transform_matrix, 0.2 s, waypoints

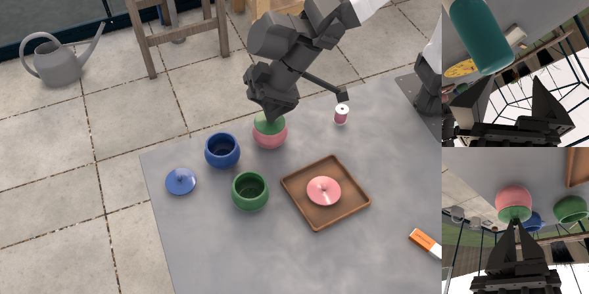R 419 -324 895, 51 -7 -86, 12 99 -1, 10. L 276 310 934, 88 -8 -47, 39 69 61, 75. Camera 601 196 1571, -8 -57 -81, -96 25 -8
right matrix: -0.853 0.118 0.508 0.419 0.098 0.993 -0.066 -0.324 -0.513 -0.007 -0.859 0.895; gripper: 0.010
left matrix: -0.274 0.387 0.880 0.276 0.722 0.687 -0.077 0.310 -0.635 0.615 -0.468 0.934; gripper: 0.075

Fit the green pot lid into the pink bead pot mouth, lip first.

right matrix: -0.853 0.118 0.508 0.419 0.098 0.993 -0.066 -0.324 -0.512 -0.007 -0.859 0.895; gripper: 0.030
